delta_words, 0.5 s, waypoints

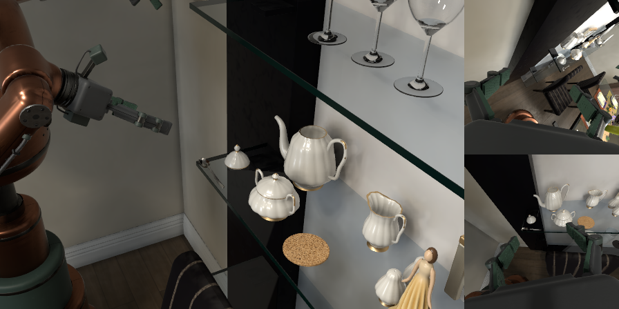R -168 499 916, 64 58 51, 66 -8 -75, 114. L -252 472 1581, 59 66 -47, -31 -35 -88, 138. Camera 777, 0 54 84, 100 0 0

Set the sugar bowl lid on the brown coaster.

R right 117 down 62 away 23 tipaway 1 cw 17 tipleft 4 close 67 L right 1 tipaway 0
